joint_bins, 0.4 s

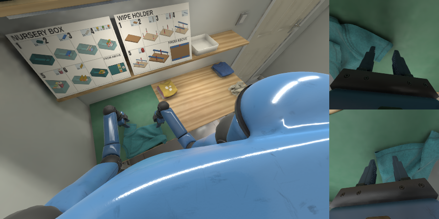R joints -8 -1 98 16 -95 -76, 421 -108 35, -1 27 -96, -100 7 3, 42. L joints -8 16 77 12 -95 -91, 517 106 35, -7 -20 -98, 98 -17 -3, 44. Torso joints 767. Base. Camera 90 -27 856, 45 -20 -87, -41 -91 0

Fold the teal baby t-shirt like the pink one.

128 128 122 128 134 127 113 128 129 120 128 134 127 120 128 128 128 128
